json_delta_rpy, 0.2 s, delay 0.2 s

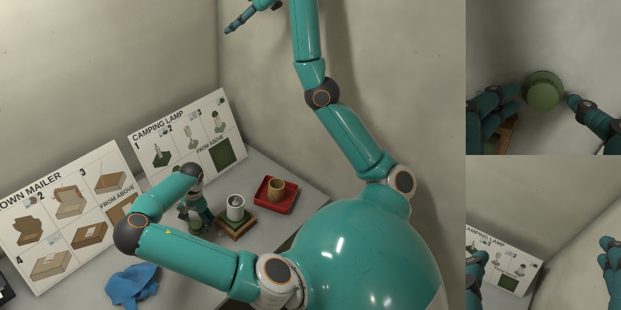R 635 -134 1421, 79 15 -60, 41 -85 33, 126, tips 0 -75 146, 12 74 147, -12 74 147. L 485 173 833, 0 0 -100, 93 38 0, 55, tips 0 36 145, 12 -36 147, -12 -36 147. Camera -176 568 1864, 56 -47 -69, -64 -77 0

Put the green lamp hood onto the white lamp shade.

{"left": {"grip": 0.15, "thumb": {"thumb_x": 0.0, "thumb_y": -0.8, "thumb_z": -0.8}, "index": {"index_x": 0.0, "index_y": -0.5, "index_z": -0.9}, "middle": {"middle_x": 0.0, "middle_y": -0.5, "middle_z": -0.9}}}
